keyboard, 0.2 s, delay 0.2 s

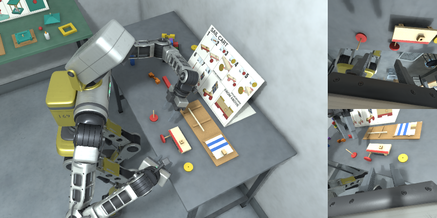R 8 1054 505, 37 61 70, 81 16 -57, 38. L 22 1056 742, -41 88 -23, 33 -9 -94, 64. Base. Camera 1186, 0 81 59, 100 0 0

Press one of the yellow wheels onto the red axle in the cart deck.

R> a3 f22 w33 k3 q7 l1 x18 L> d10 r8 w45 k1 e3 l6
